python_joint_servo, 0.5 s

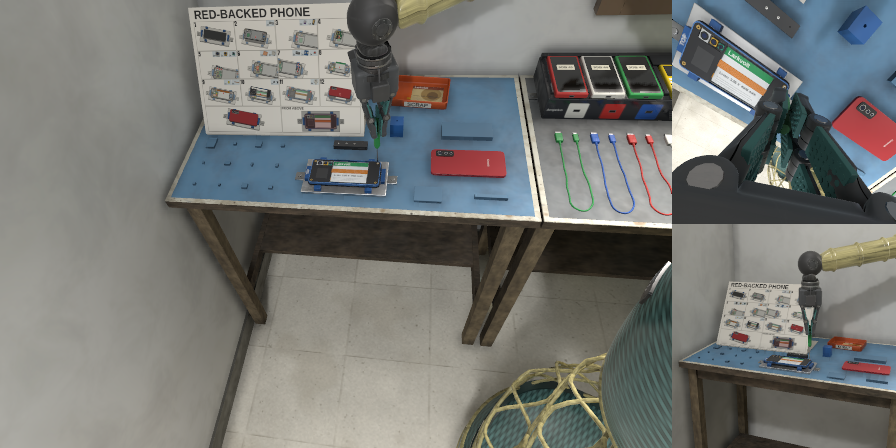R joints 102 37 74 102 98 81 99, 744 -102 964, 0 -1 -100, -58 -82 1, 6. Torso joints 642. Base. Camera 271 425 1585, 46 -37 -81, -72 -69 -9
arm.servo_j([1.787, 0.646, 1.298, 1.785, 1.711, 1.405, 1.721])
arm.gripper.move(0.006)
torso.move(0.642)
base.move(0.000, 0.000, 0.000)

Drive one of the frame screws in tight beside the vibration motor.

arm.servo_j([1.754, 0.655, 1.342, 1.785, 1.692, 1.431, 0.698])
arm.gripper.move(0.000)
